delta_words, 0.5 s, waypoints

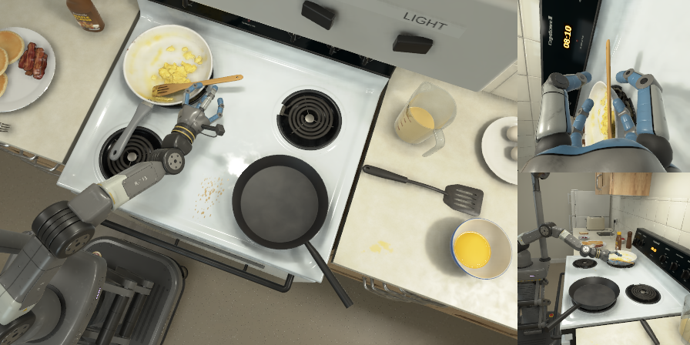R -123 1006 480, 39 24 89, -49 87 -3, 48, tips 0 -32 123, 32 0 124, 0 30 123, -32 0 124. Camera 1101, 1 97 26, 100 -1 0

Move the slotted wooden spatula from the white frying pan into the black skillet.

R left 3 down 20 away 5 tipaway 6 tipright 3 open 1t500500500i499500499m500501500r501500499
